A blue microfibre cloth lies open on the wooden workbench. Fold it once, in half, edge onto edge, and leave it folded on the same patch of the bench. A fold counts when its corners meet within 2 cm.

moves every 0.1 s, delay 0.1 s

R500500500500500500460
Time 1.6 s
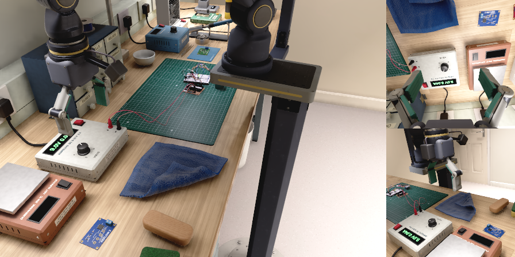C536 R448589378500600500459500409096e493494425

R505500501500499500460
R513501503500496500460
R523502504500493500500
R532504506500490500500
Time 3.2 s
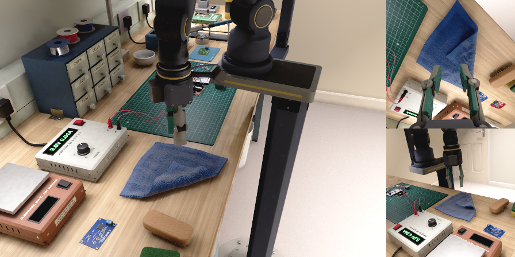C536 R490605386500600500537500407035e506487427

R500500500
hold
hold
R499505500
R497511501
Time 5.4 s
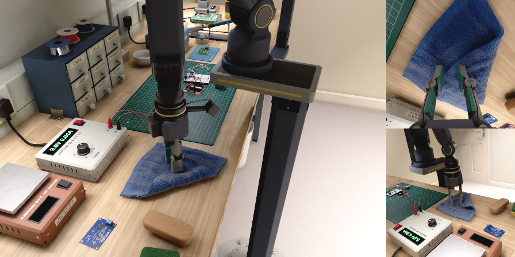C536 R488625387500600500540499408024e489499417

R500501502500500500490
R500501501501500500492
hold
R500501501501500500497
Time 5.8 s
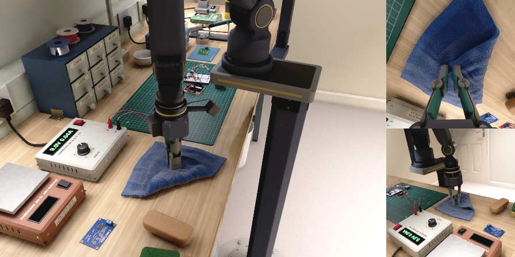C536 R488625387500600500540500408006e490499417

hold
hold
R500499500
R501496499
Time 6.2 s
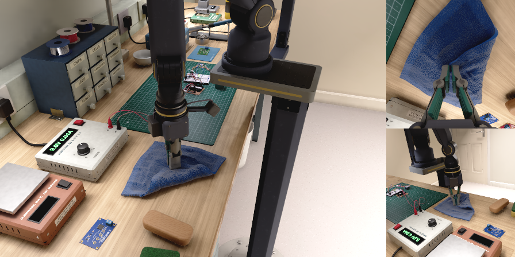C536 R488625387500600500540500408004e490499417

R501494498501500500496
R501494497
R501494497
R501494497
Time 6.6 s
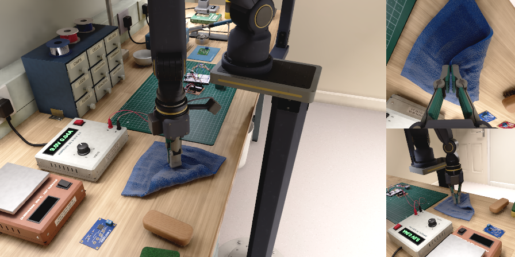C536 R488622386500600501540501408003e491498418

R501494497501500501500
R501494497
R502495496
R501495497
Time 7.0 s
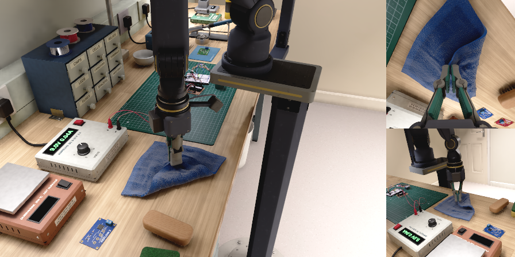C536 R489620385499600502539502408003e492497419

R501494497
R501494497501500500500
hold
hold
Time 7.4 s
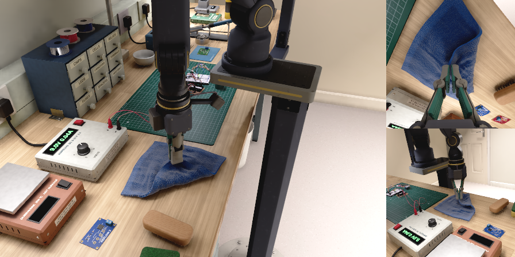C536 R489617383499600503540503408003e493496420

hold
R502495495501500501500
R505491490503500501500e501500499
R507489485504500502500e497503497
R508490483505500502500e496505494
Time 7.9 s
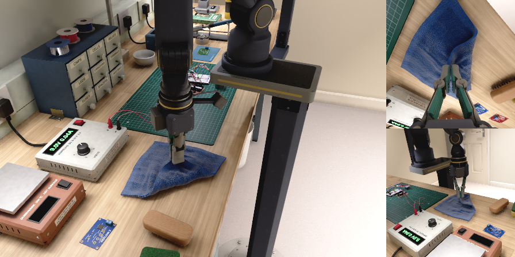C536 R490615381498600505540505408003e494496419

R508493481506500502500e496508488
R509497480506500502500e495512484
R509501480506500503500e493515481
R508504480506500503500e493519479
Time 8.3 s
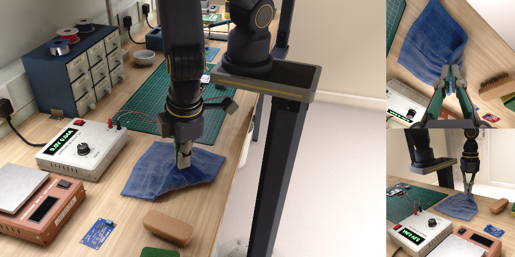C536 R494612373495599513539514409003e492499414

R508506480506500503500e493521478
R509507481505500503500e493522478
R508508482504500502500e493522481
R507509483e491522485
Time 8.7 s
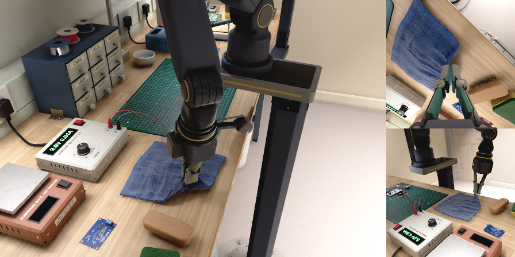C536 R498614364490597522538524411003e488508405

R507511484e489524488
R507513485e488525489
R505513488e490524491
R504511491e492519493
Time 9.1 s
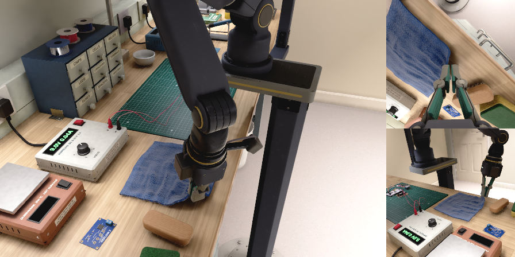C536 R501619357490597524538526411003e484519399

R502506495e496511496
Re499504499
hold
hold
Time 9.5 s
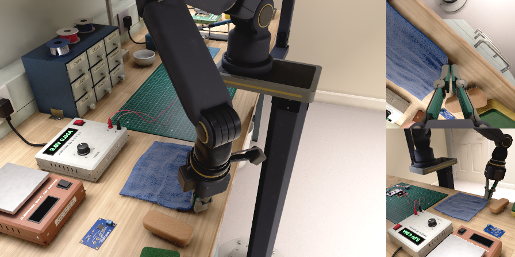C536 R502622355490597523538526411003e482524397

R499492501500500500531e497499504
R497485503500498500500e495495510
R492482507499491498500
R488483511497483496500
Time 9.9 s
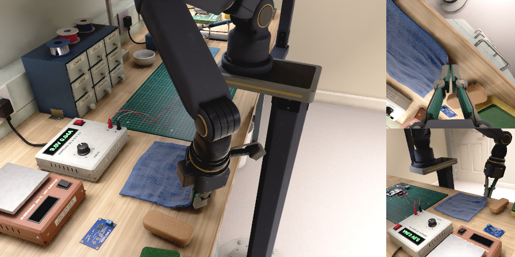C536 R501619355490597523539525412003e481523399

R482483517495478495500
R476484523495475494500
R470487528495475494500e480490552
R465489532495476494500e480494557
